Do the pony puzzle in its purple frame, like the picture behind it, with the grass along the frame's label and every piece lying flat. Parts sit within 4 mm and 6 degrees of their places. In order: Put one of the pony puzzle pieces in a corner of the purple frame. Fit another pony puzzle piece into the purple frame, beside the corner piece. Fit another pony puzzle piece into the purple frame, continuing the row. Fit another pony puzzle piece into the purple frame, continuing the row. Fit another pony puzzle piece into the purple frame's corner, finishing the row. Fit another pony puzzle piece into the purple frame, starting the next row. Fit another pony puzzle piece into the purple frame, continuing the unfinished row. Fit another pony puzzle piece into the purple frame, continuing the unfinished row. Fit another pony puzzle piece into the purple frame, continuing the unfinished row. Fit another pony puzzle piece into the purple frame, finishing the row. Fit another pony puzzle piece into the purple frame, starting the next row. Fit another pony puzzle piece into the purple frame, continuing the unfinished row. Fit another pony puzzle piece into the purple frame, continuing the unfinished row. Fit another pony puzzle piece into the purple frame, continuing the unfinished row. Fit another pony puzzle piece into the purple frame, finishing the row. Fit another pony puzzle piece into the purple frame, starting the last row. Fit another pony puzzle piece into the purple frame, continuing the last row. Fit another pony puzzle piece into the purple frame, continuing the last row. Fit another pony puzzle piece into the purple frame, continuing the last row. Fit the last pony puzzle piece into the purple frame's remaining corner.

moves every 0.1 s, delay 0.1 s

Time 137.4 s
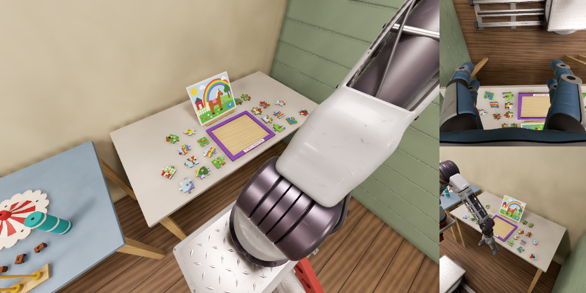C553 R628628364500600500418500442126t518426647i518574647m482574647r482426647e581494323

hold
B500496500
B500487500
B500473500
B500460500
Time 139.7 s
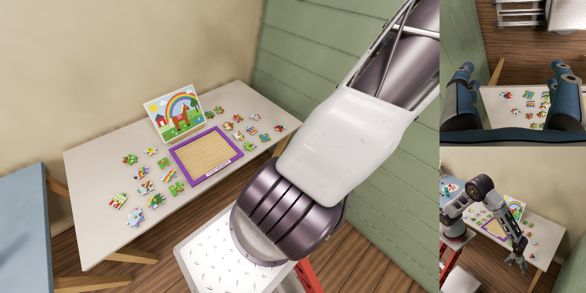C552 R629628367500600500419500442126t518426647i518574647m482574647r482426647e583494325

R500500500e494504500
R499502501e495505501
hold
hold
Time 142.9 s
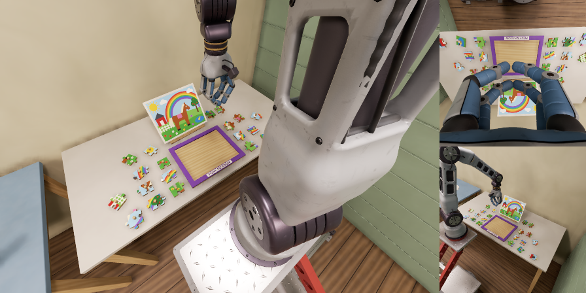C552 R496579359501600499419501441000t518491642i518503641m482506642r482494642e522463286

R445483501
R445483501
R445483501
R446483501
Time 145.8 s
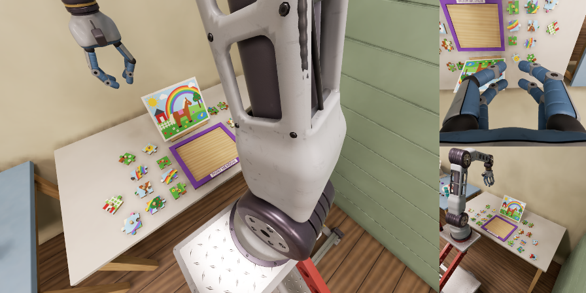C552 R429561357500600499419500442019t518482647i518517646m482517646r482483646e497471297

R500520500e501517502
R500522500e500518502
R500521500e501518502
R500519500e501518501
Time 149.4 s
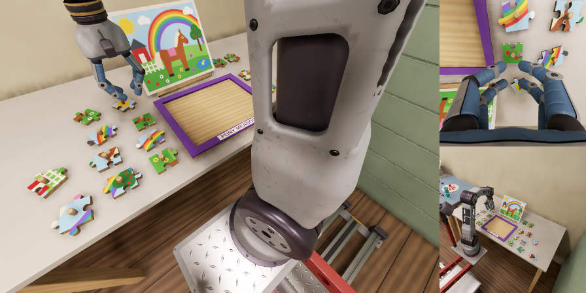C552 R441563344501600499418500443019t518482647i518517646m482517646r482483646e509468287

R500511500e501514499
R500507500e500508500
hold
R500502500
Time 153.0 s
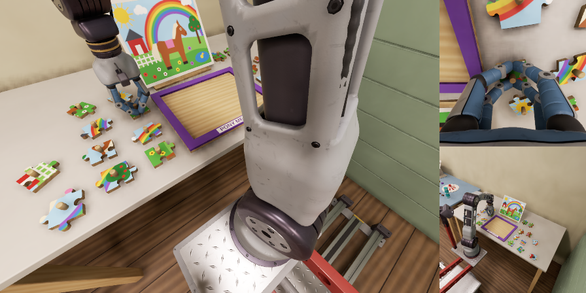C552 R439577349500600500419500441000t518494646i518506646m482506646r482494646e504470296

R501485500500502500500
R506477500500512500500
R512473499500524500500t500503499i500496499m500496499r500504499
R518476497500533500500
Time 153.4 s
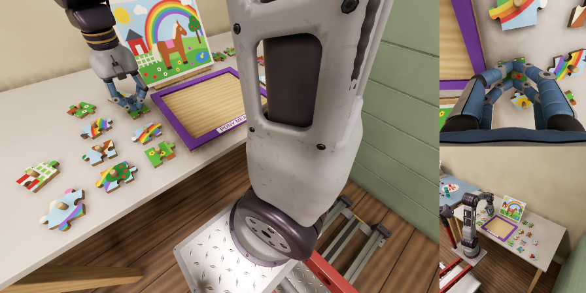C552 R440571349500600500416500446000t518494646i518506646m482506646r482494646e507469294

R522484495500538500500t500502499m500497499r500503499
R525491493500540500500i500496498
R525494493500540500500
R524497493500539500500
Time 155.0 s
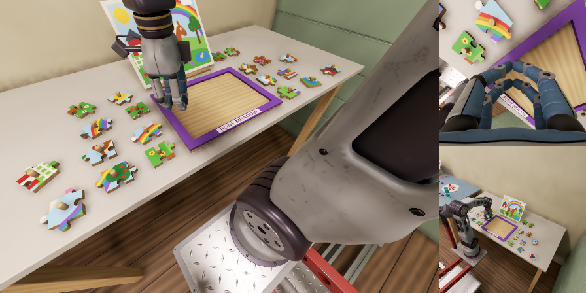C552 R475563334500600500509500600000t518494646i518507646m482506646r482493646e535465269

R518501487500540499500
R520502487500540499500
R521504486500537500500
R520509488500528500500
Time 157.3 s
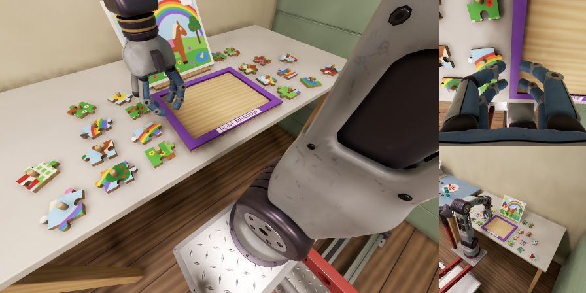C552 R465564337501600500577499564021t518481646i518519647m482518647r482482647e530465275

R454501521500495501500
R461502518
R467504515500498500500
R478507510
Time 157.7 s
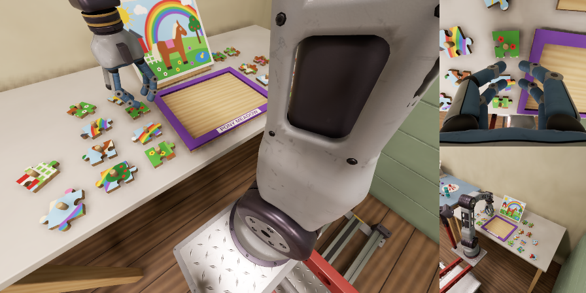C552 R446564344501600500573500568020t518482647i518518647m482518647r482482647e514466287

R486510506
R494507503
hold
hold
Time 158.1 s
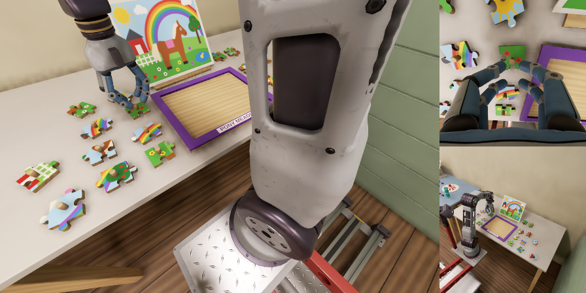C552 R441568347501600500573500569020t518482647i518518647m482518647r482482647e508468292

hold
hold
R501506499
R501512498
R501516499
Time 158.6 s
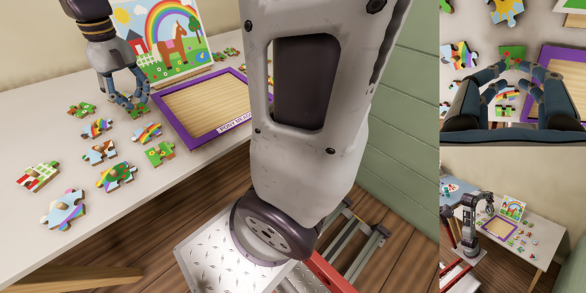C552 R442569347501600500573500569020t518482647i518518647m482518647r482482647e508468292

R500516500500500501500t500502500i500498500m500498500r500502500
R500515500t500505500i500494500m500495500r500505500
R500511500t500505500r500505500
R500506500t500505500i500494500m500494500r500505500
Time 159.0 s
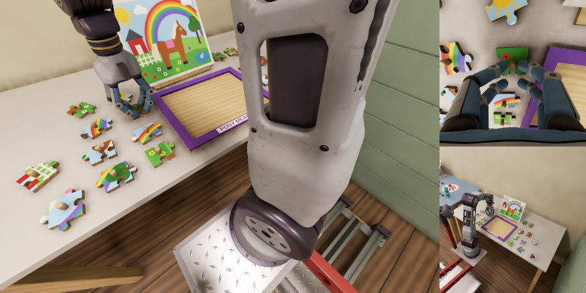C552 R442575347500600500573500569014t518485647i518515647m482515647r482484647e507469294

Rt500505500i500494500m500494500r500505500
Rt500501500i500499500m500494500r500505500
Rm500494500r500505500
Rt500500499m500494500r500505500
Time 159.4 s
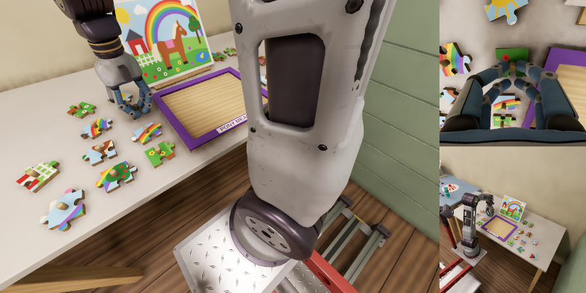C552 R442576347500600500573500569009t518487648i518512648m482509647r482490647e506469294

Ri500499499r500505500
Rt500506498i500493497m500495497r500504497
Rt500508497i500489496m500492495r500508496
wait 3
R500499500
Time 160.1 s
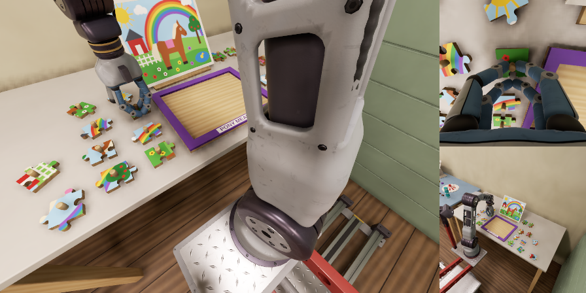C552 R442576347500600500573500569007t518488647i518511647m482505646r482493646e506469294

R500492500
R501483500500497500500
R507475499500486500500
R514472498500474500500
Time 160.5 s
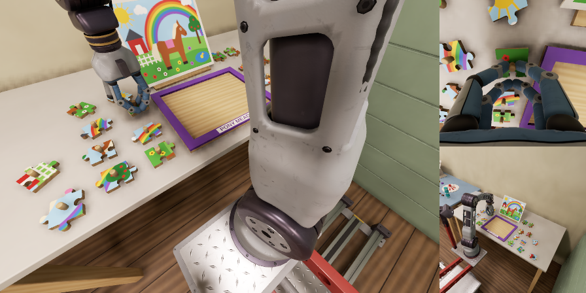C552 R442573347500600500572500570007t518488647i518511647m482505646r482493646e507468293

R520476497500465500500
R524484496500460500500
R525492496500459499500
R523496496500459499500
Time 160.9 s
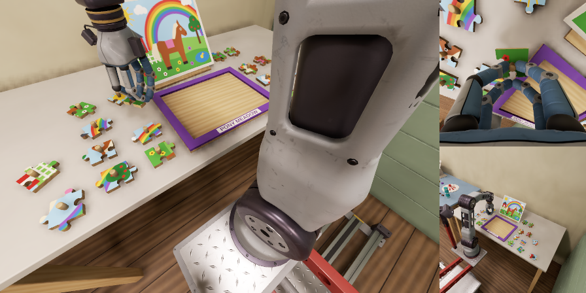C552 R451563345500600500527500596007t518488647i518511647m482505646r482493646e515466287

R521499496500458499500
R520499497500458500500
R518499497500458500500
R517500497500459500500
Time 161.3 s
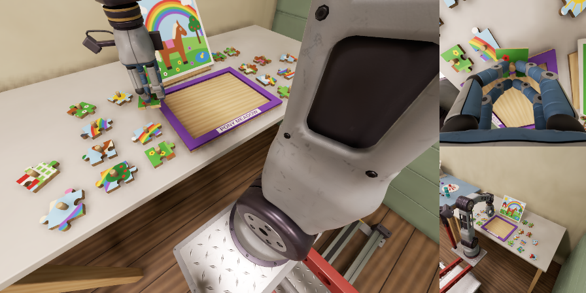C552 R459563344500600500468500595007t518488647i518511647m482505646r482493646e522465283

R516500497500459500500
R515500496500458499500
R515500495500458499500
R515500495500459499500
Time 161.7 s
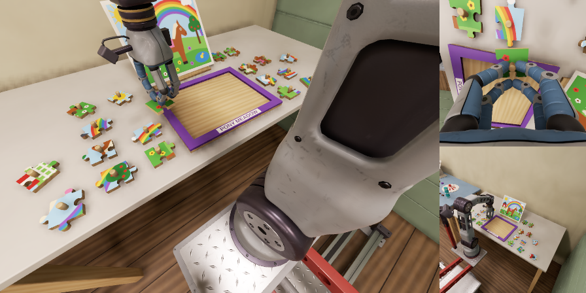C552 R466562342500600500420500560007t518488647i518511647m482505646r482493646e526465279

R515500494500459500500
R515500492500458500500
R516500490500458500500
R517500490500459499500
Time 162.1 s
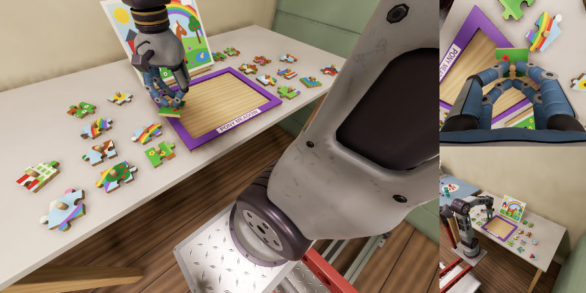C552 R472563339500600500400500506007t518488647i518511647m482505646r482493646e530465274

R520502488500459499500
R522504486500460499500
R521509487500470500500
R517514490499482500500
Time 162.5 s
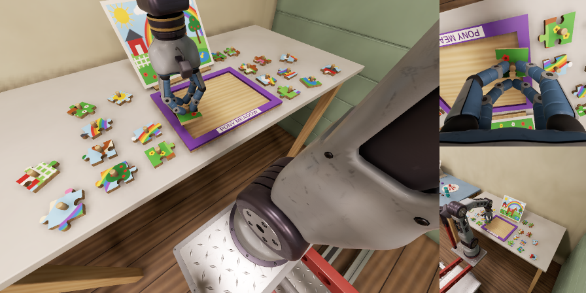C552 R480564334500600501413500451007t518488647i518511647m482505646r482493646e536465268

R510516494499492500500
R504513498
R501508500
hold
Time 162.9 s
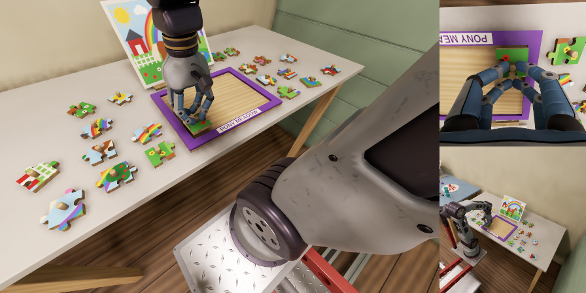C552 R484570332500600500419500442007t518488647i518511647m482505646r482493646e537466265

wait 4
R500501500
R500503500500501501500
R500504500
R500503500
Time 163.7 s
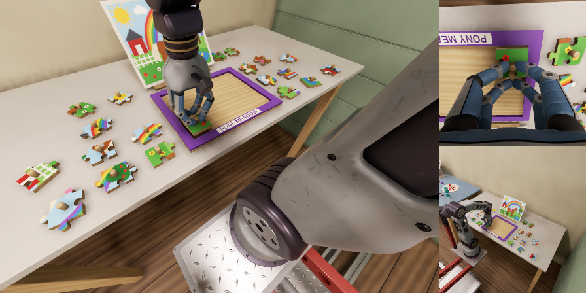C552 R484570332499600500418499442007t518488647i518511647m482505646r482493646e537466266

R500503499
R500503499
R500504499
R500504499
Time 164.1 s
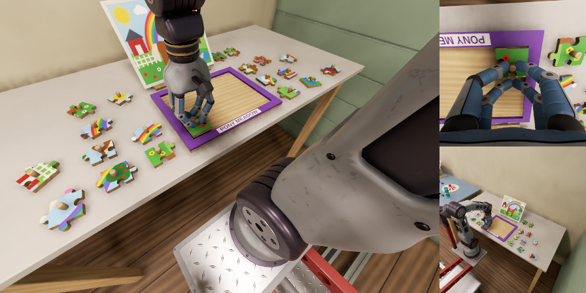C552 R484572332499600500418499443007t518488647i518511647m482505646r482493646e537465266

R500504499
R500504500
R500503500
hold
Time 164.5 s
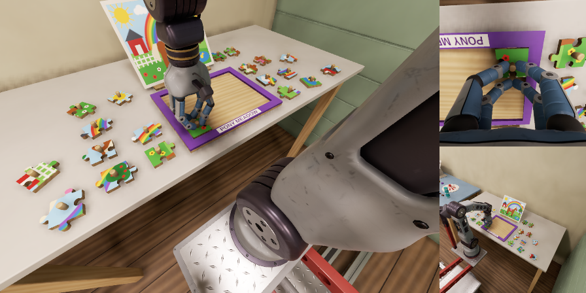C552 R484573332499600500418499443007t518488647i518511647m482505646r482493646e536465267

hold
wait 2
Rt500503499i500495498m500497498r500504498
Rt501500500i500499500m500499500r500501500
Rt500499500i500501500m500501500r500499500
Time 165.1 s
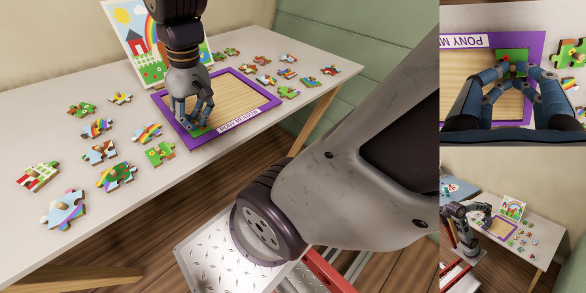C552 R484574332499600500418499443008t518488647i518512647m482506646r482493646e536465267

hold
Rt500499500i500501500m500501500r500499500
Rt500499500i500501500r500498500
Rt500495500i500505500m500505500r500495500
Rt500494500i500506500m500510500r500491500
Rt500496499i500504499m500510500
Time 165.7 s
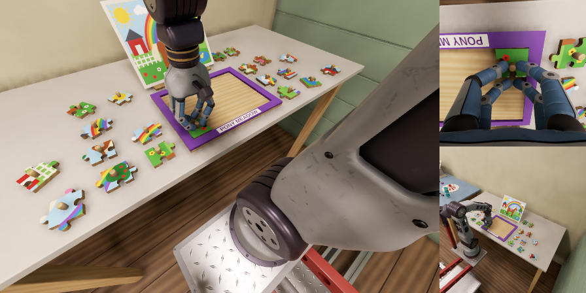C552 R484574332499600500418499443013t519485647i518514647m482508646r482490646e536465267

Rt500499499
hold
Rt500501500
R500496500
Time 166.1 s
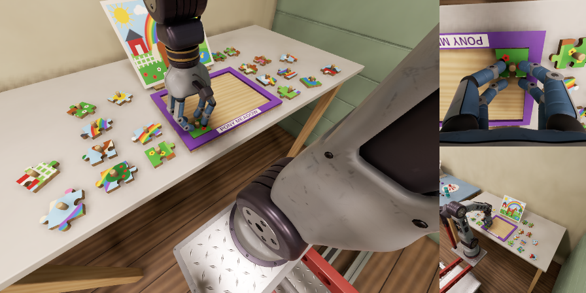C552 R484574332499600500418499443020t519482646i518518646m482517646r482483646e536465267

R500488500
R494480501500499500500
R483475504500498500500
R469478507499496500500
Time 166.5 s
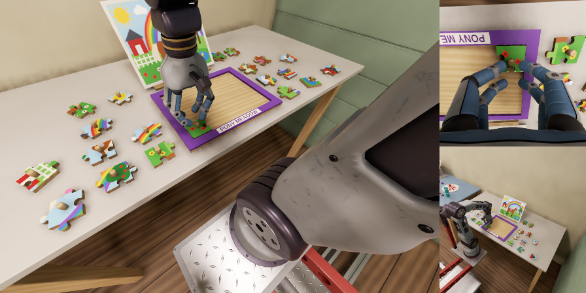C552 R482568332499600500418499442020t519482646i518518646m482518646r482482646e537466265

R455487510499493500500
R447496512500491500500
R444500513500490500500
R444500513500489500500
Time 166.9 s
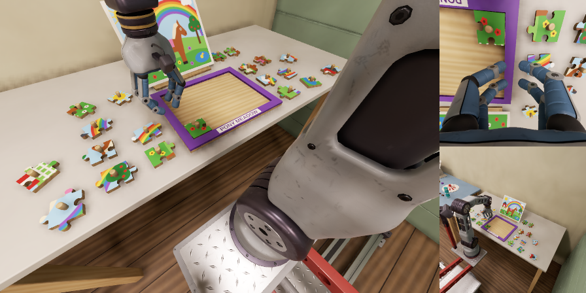C552 R464563336500600500425499434020t519482646i518518646m482518646r482482646e530465275

R444500512500488501500
R444500512501488501500
R444501512501488501500
R444501512500488500500
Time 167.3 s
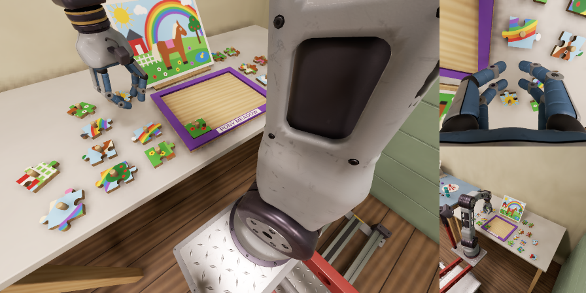C552 R441563342500600500437500422020t519482646i518518646m482518646r482482646e514466287

R444500512500487501500
R445500512500488501500
R445500512500489501500
R447501511500490500500
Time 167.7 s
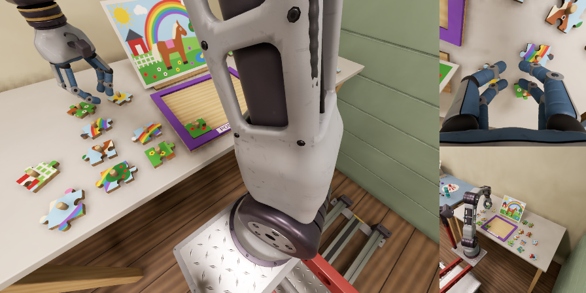C552 R418563347500600500451500413020t519482646i518518646m482518646r482482646e496472297

R450501511501491500500
R456502510501493501500
R462505508500495501500
R472508506500497501500
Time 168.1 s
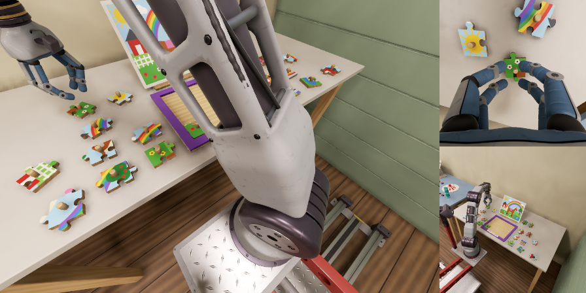C552 R397563351500600500462500408020t519482646i518518646m482518646r482482646e479480303

R483512504
R492511502
hold
hold
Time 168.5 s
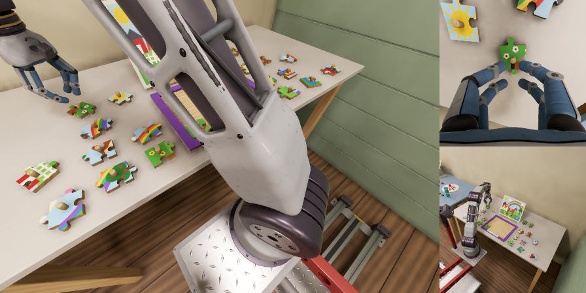C552 R391568353500600500464500407020t519482646i518518646m482518646r482482646e472487307

hold
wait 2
R499506500
R499512500
R499516500
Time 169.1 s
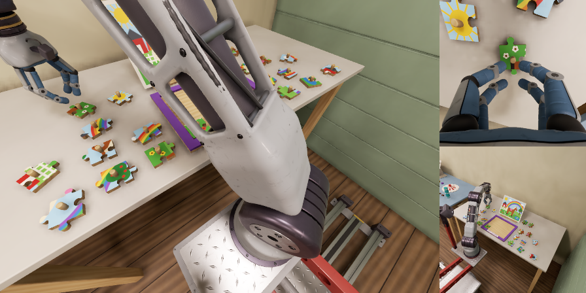C552 R391569353499600500464500407020t519482646i518518646m482518646r482482646e472487307

R500515500t500501500i500499500m500499500r500501500
R500514500t500504500i500496500m500496500r500505500
R500511500
R500506500t500504500i500496500m500496500r500505500
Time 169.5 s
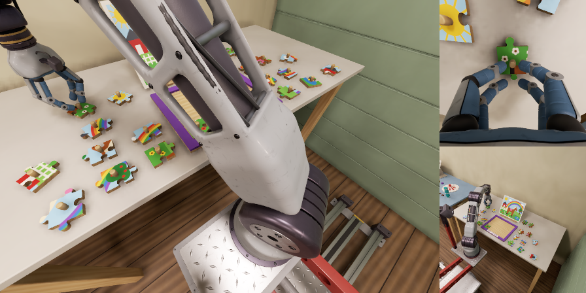C552 R391575353500600500464500407018t519483646i518517646m482517646r482483646e471488308

Rt500504500i500496500m500495500r500505500
Rt500504500i500496500r500505500
Rt500504500i500495500m500495500r500505500
Rt500499500i500501500m500495500r500505500
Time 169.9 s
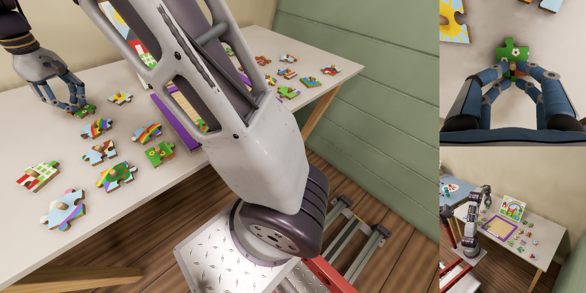C552 R391576353500600500464500407010t519488647i518513647m482512646r482490647e471488308

Ri500501500m500495500r500505500
Rm500495500
Rt500505499i500493498m500497498r500504498
Rt500508498i500489496m500493496r500508496
hold
Rt500507497i500490496
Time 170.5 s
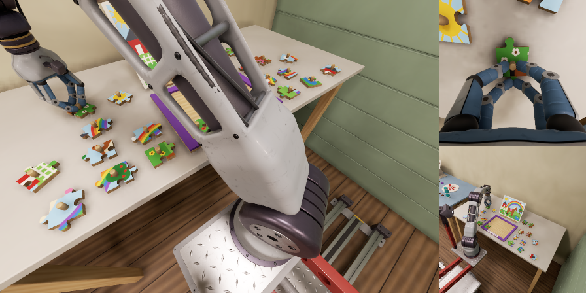C552 R391576353500600500464500407008t519489647i518512647m482507646r482495646e471488308

R500499500m500493497
R500493500
R501484500
R505473500500504500500
R513467500500510500500
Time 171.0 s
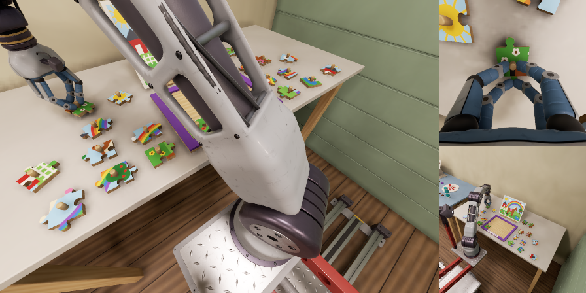C552 R391573353500600500464500407007t519489647i518512647m482507646r482495646e471487307

R529469498500517500500
R544478497500523499500
R554488496500528500500
R557496496499531500500
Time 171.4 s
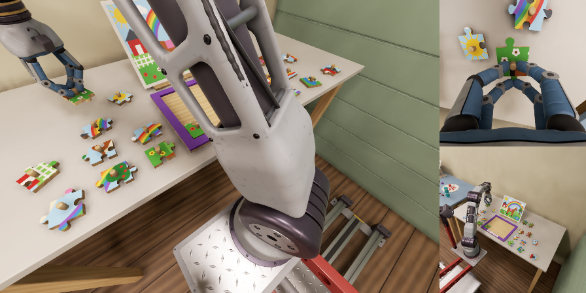C552 R402562352500600500444500417007t519489647i518512647m482507646r482495646e482480304

R559499496499534500500
R560500496500536499500
R560500495500537499500
R560500494500538499500
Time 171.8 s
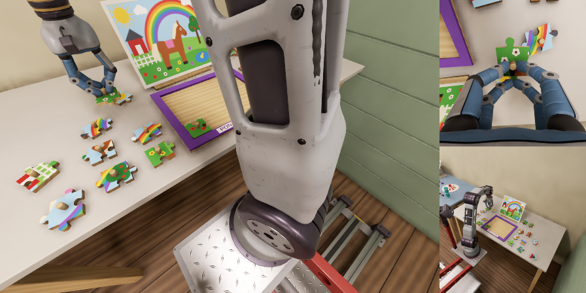C552 R426561350499600500412500452007t519489647i518512647m482507646r482495646e500471297

R561500493500539499500
R561499493500539500500
R560500492499538500500
R560500491499537499500
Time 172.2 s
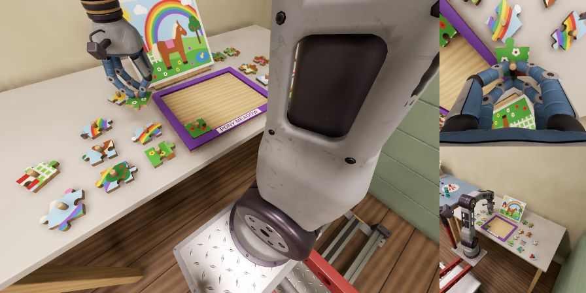C552 R448561348500600500400500499007t519489646i518512647m482507646r482495646e517466286

R560500491500536499500
R559499490500534499500
R558500490500531499500
R556501490500527499500
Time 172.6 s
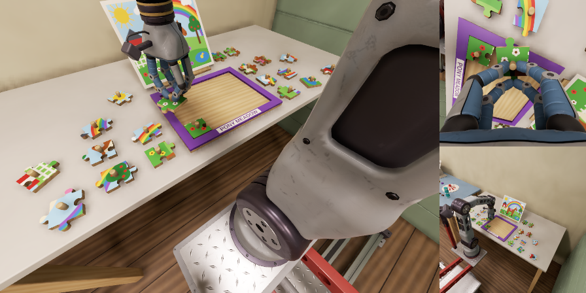C552 R476561343499600500416499554007t519489646i518512647m482507646r482495646e531465273

R550503492500522499500
R542507493500517499500
R529513495500510499500
R517517497500505499500
